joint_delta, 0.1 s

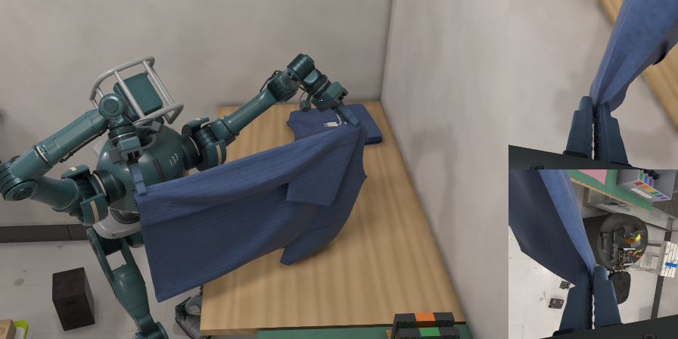R joints 149 36 -88 99 -74 107 -18, 382 -158 1243, 63 -11 -77, 76 -12 64, 4. L joints 153 56 -111 83 -99 96 -74, 486 448 1244, 63 38 -68, -76 13 -64, 4. Torso joints 263. Base. Camera 1410 -540 2079, -66 46 -60, 59 80 -3

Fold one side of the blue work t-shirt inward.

R501500500500500501501502 L501501500501500500501496 B503493550
